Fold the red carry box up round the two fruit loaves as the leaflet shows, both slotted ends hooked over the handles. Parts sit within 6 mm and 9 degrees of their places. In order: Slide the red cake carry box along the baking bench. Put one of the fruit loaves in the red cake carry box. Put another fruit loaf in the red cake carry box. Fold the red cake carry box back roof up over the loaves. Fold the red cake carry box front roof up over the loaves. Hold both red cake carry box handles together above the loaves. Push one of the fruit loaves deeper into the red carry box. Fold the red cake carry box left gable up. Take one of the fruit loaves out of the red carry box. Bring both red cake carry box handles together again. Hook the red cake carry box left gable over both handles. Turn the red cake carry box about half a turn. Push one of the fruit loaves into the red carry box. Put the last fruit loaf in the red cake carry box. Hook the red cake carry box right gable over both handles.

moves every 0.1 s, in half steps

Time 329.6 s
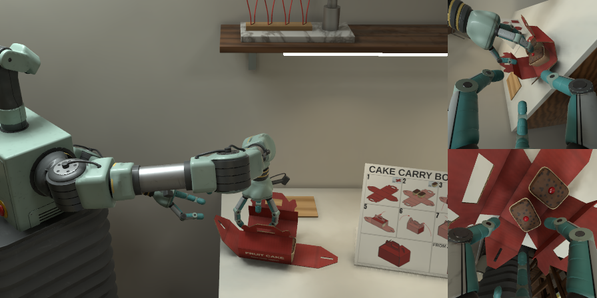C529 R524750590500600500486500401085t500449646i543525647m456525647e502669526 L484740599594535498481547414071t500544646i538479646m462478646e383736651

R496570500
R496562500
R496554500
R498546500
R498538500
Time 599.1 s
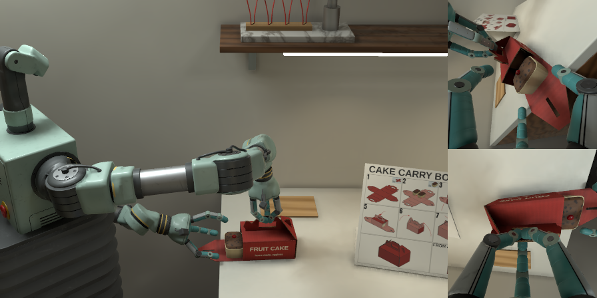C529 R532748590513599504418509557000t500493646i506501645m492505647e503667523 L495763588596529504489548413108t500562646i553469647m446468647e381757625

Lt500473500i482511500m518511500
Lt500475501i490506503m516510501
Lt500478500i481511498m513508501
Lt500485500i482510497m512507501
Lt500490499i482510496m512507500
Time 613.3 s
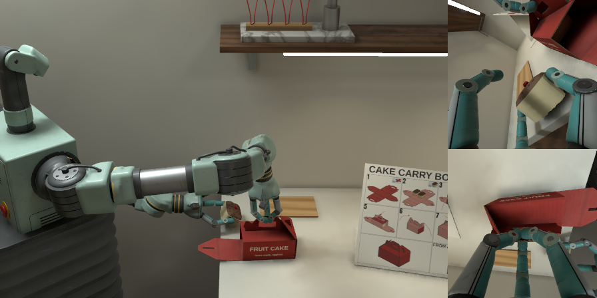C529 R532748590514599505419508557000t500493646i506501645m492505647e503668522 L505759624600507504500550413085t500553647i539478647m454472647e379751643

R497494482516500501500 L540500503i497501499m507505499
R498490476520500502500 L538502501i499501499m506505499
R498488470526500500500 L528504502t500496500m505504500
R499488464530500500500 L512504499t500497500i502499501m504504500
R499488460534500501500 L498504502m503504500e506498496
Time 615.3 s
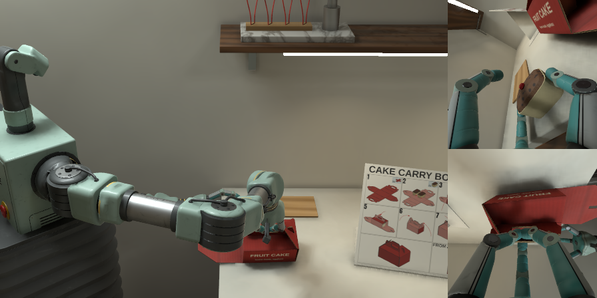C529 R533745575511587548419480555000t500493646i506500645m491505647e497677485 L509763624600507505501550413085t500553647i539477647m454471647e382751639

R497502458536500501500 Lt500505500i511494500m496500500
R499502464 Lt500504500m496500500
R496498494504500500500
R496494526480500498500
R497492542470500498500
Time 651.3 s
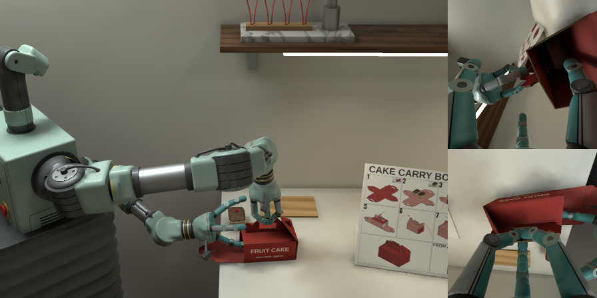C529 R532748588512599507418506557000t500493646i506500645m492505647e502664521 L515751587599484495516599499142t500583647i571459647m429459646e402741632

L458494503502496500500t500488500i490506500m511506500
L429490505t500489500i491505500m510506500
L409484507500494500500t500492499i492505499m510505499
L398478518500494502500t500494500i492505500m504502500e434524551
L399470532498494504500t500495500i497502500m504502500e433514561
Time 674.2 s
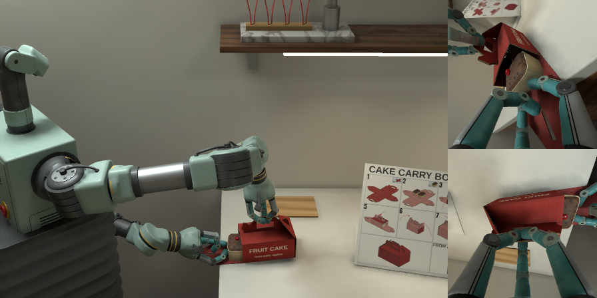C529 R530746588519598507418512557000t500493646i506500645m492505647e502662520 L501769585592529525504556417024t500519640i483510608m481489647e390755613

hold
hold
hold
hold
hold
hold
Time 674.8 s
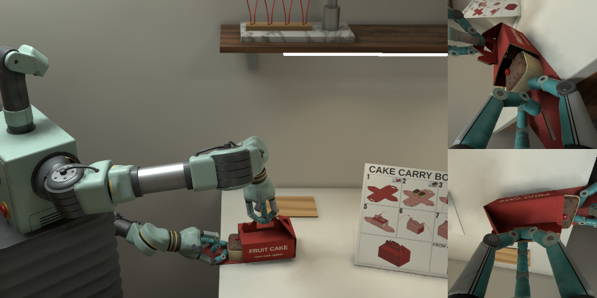C529 R530746588519598507418512557000t500493646i506500645m492505647e502662520 L501769585592529525504556417024t500519640i483510608m481489647e390755613

hold
hold
hold
hold
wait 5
R498496500 L498496498
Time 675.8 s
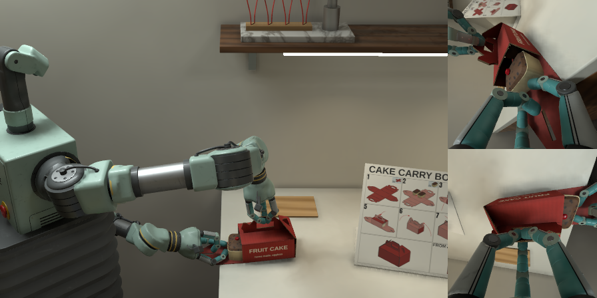C529 R530746588519598507418512557000t500493646i506500645m492505647e502662520 L501769585592529525504556417024t500519640i483510608m481489647e390755613

R498496500500500502500 L500496498
R502498500500500504500 L502496498
R502498502500500506500 L506496498
R504498502500500506500 L512496501e520488504
R504498502500500506500 L516496501e526484506
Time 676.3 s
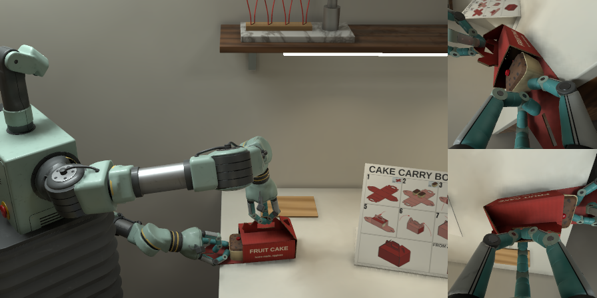C529 R531747588516599507418509557000t500493646i506500645m492505647e502663520 L502769585592529525504556417024t500519640i483510608m481489647e391754613

R502498500 L520498506e527482508
R502498500500500504500 L521498508
L523498510
L523496510
L523496510
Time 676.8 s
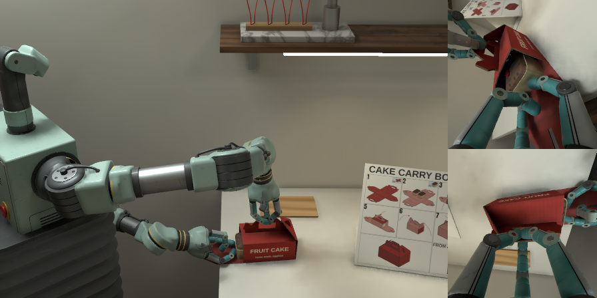C529 R532747588513599507418507557000t500493646i506500645m492505647e502664521 L507769586592529525504556417024t500519640i483510608m481489647e396751614

L523498510
L521498510e526480504
L517498507e527478508
L512496507t500500499
L508496505t500499498
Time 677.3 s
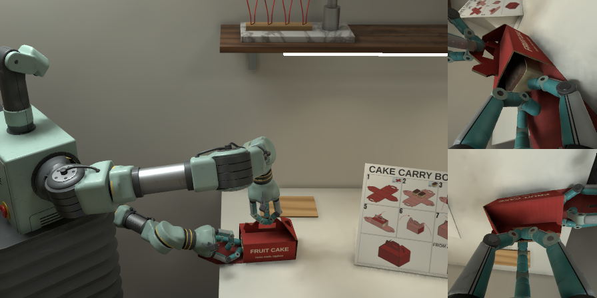C529 R532747588513599507418507557000t500493646i506500645m492505647e502664521 L512769588592529525505556417024t500518640i483510608m481489647e400748614

hold
hold
Lt500499497
Lt500501497
Lt500500497
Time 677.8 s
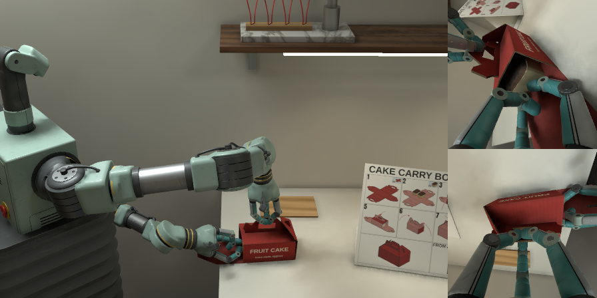C529 R532747588513599507418507557000t500493646i506500645m492505647e502664521 L512769588592529525504556417023t500517636i483510608m481489647e401747615

Lt500500497
Lt500498496
Lt500497497
L480494496500504500500t500496498
L458492495500508500500t500497500
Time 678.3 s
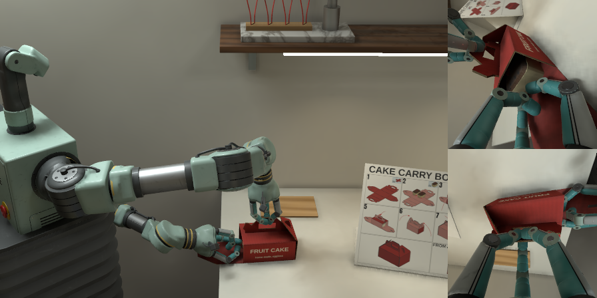C529 R532747588513599507418507557000t500493646i506500645m492505647e502664521 L511769587592530524504556417021t500514632i483510608m481489647e400748615

L425488490500516500500t500501504
L395486488500522500500t500504506e430530571
L375484486500528498500e417528584
L365486486500530498500t500503504e413522586
L363488486500528498500e410520577
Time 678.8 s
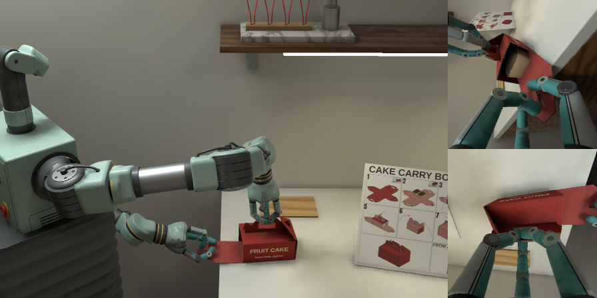C529 R532747588513599507418507557000t500493646i506500645m492505647e502664521 L489767585595529508490556418024t500518638i483510608m481489647e386754628

L365494486500522500500e411518563
L389518488500514500500t500501501e421518540
L419544490e436516519
L460572495e462512503
L496584500
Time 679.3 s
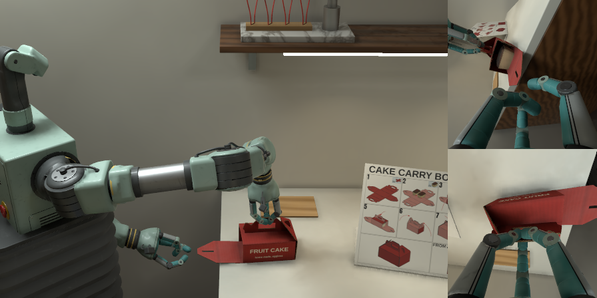C529 R532747588513599507418507557000t500493646i506500645m492505647e502664521 L472774583596530501483556419024t500519640i483510608m481489647e370758636

L532572502500496500500
L560544503500490500500
L570500503500484500500
L566464501500480500500e556494448
L546430500500478500500e548494455
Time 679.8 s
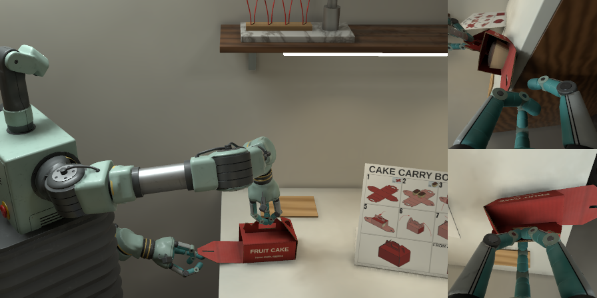C529 R532747588513599507418507557000t500493646i506500645m492505647e502664521 L482780583595529508489556418024t500519640i483510608m481489647e376758628

L526408498500478500500e539496459
L522398500500480500500e537494459
L530396502500482500500i501499502e544490455
L548408504500484500500e558480454
L564424505500486500500i502499503e567472459
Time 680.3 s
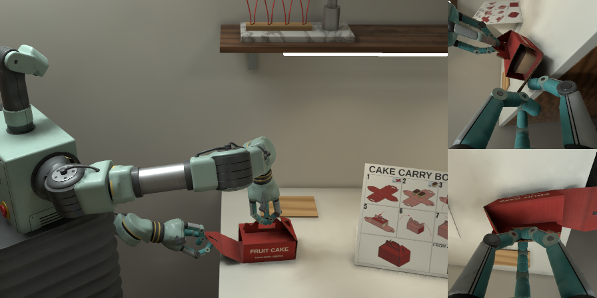C529 R532747588513599507418507557000t500493646i506500645m492505647e502664521 L491760584593530521501556417024t500519640i483509609m480489647e384757619

L570448505500490500500e569466469
L570466507i501500500m500499499e564464481
L562482507i499500499e555466490
L554490506e546470496
L546496505m499499500e540474497
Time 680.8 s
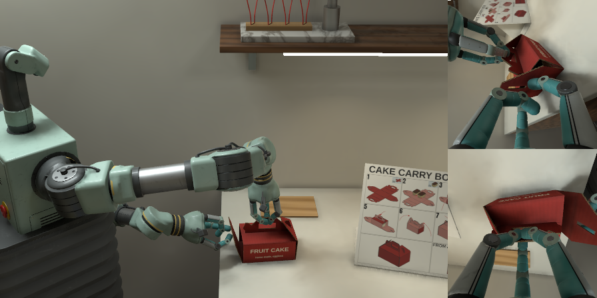C529 R532747588513599507418507557000t500493646i506500645m492505647e502664521 L505755585592530525504556417024t500519640i484509609m481488646e396751614

L538498505i499501499e534476497
L530494502m499500501e530476500
L522492502e528476506
L516484501m500502502e526478506
L512480501e522480506
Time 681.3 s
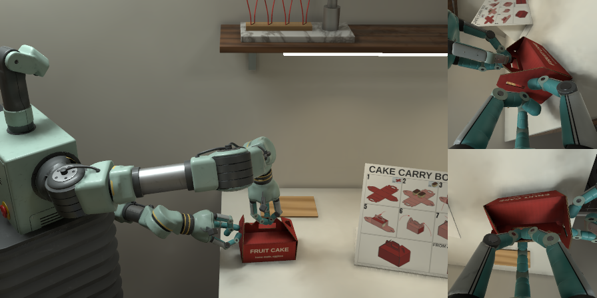C529 R532747588514599507418507557000t500492647i506500645m492505647e502664521 L511754585592530525504556417026t500519640i483510608m478489648e402746615

L514474503m503502501e524478506
L518470501m506501499e530474506
L522474502m510499496e530474506
L524478502m512497495e528474502
L522484504m512495495e524478500
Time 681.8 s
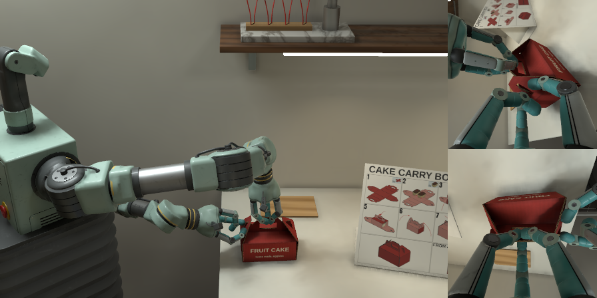C529 R532747588514599507418508557000t500492647i506500644m491504647e502664521 L514750586592530525504556417023t500519640i483510608m484489645e406743615

L518488503m507496496e520480500
L514494503t500498497m498499500e518482501
L510500501t500499497m493502503e518482503
L508504503t500501497m491503504e514486503
L506506502t500501498m489504505e512488503
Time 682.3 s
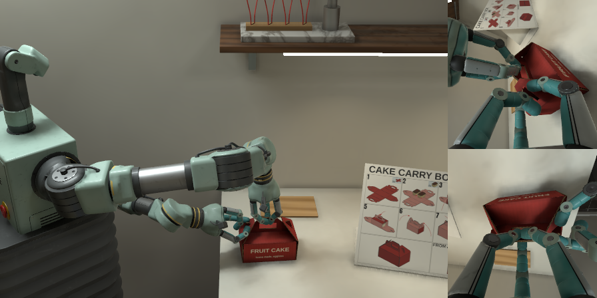C529 R532747588514599507418507557000t500492647i506500644m491505647e502664521 L518749586592529525504556417021t500517636i483510608m487487643e409740616

Lt500501501m486507504
L500504502t500500503m483508504
Lm481506504
Lt500500502m479506504
Lt500501502m477504504
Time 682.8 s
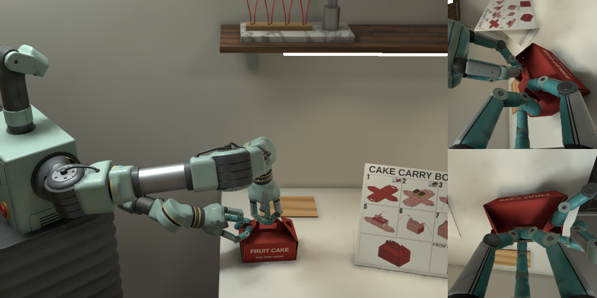C529 R532747588514599507418508557000t500492647i506500644m491504647e502664521 L518748586593529525505556418023t500518638i483510608m482490646e410739616

Lm477503503
Rt500515491i483494489m520488486 Lm477502503
Rt500507497i493497496m509495495 L490504503m478502503
Rt500499500i501500500m499500500 L478496504m480502503
Rt500498500i502501500m498501500 L462490503m484502503
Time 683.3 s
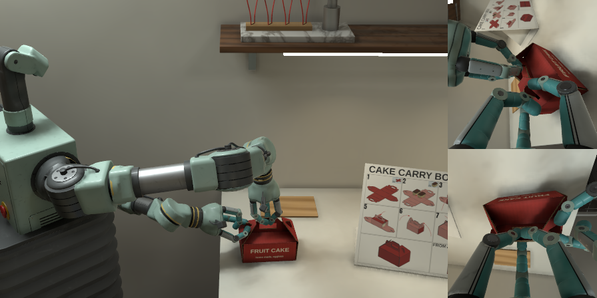C529 R532747588514599507418507557003t500490648i508500645m490505648e502664521 L516748586592529525504556417030t500519640i483510608m470491648e409740616

Rt500497500i502502500m498502500 L448486500m493499503
Rt500497499i503502499m498502499 L446484498m509497501
R496494500t500491499i508507501m492505499 L450486496m515497498e477518508
R496490500t500486499i514511501m489507499 L440486495500506498500m513499497e472520522
R496486500i511510502 L422484494500514500500e459524541
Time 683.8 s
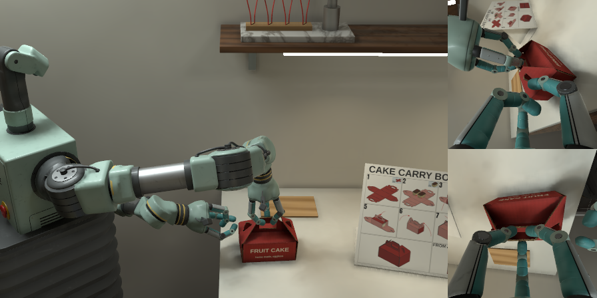C529 R532747588513599507418507557026t500478646i518508645m481511646e502663521 L506746585593529523503556417026t500519640i483510608m478488647e403744618

R496478500 L400478498500522500500m503501499e443530560
R496466500t500498500 L385472503500526500500e434526573
R496446500 L385470507500526498500m501500500e434518577
R496430500 L391470508500526498500e440510576
R496418500 L411474505500520500500
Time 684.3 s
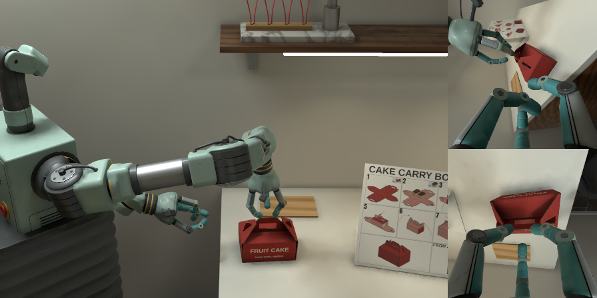C529 R532738588514599507418507557035t500474646i522512646m478513646e502659520 L484741585595529506488556418025t500519640i483510608m480488647e390750632

R498414498 L432480503500514500500
R498410500 L456486503500508500500
R498412500
R496422500
R496436500
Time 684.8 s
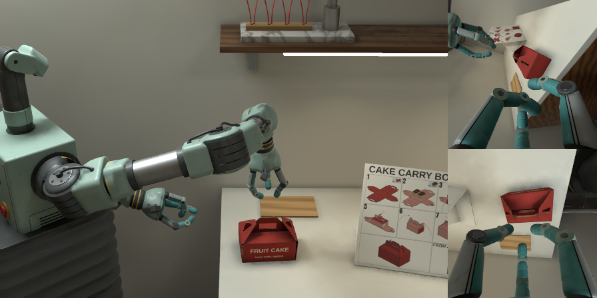C529 R532721588514599507418507557035t500474646i522512646m478513646e499650518 L477739586596529502484556419025t500519640i483510608m480488647e385751637

R496458500
R496476500
hold
hold
hold
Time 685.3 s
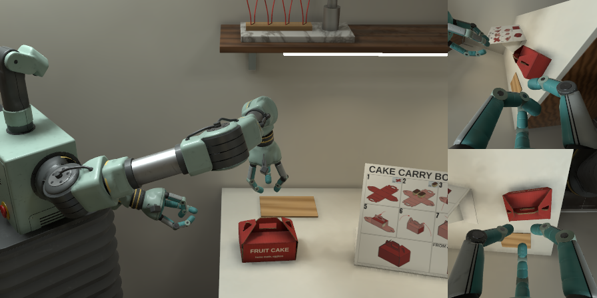C529 R532717588513599507418507557035t500474646i522512646m478513646e499648518 L477739586596529502484556419025t500519640i483510608m480488647e385751637

hold
hold
hold
hold
hold
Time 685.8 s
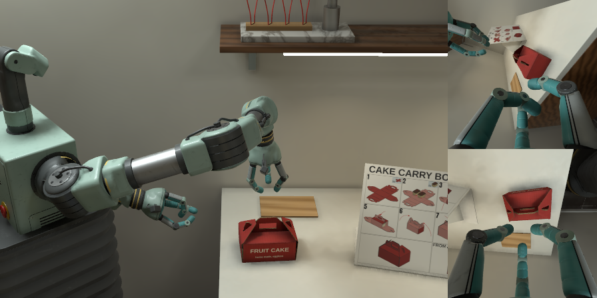C529 R532717588513599507418507557035t500474646i522512646m478513646e499648518 L477739586596529502484556419025t500519640i483510608m480488647e385751637

done
